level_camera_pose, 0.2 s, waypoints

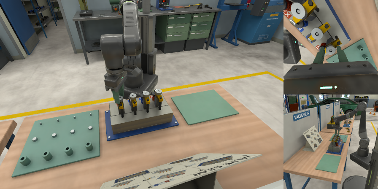R -102 398 472, 0 100 0, -28 0 -96, 37. Base. Camera 561, -1 63 78, 100 1 0
R474599368500600500472500404037 B500500500

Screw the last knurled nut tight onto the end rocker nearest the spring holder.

R474599368500600500554500416038
